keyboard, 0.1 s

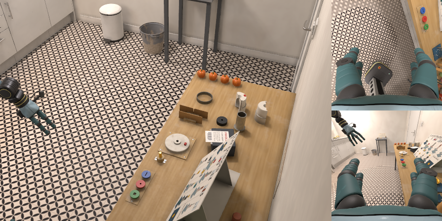R -444 1025 559, 34 7 94, 94 4 -34, 112, tips 19 -66 131, 19 66 131, -19 66 131, -19 -66 131. L -534 1037 1071, 43 90 -1, 61 -30 -73, 112, tips 19 66 131, 19 -66 131, -19 -66 131, -19 66 131. Base. Camera 1291, -1 67 74, 100 1 0

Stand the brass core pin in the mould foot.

B 1 12 -0.5
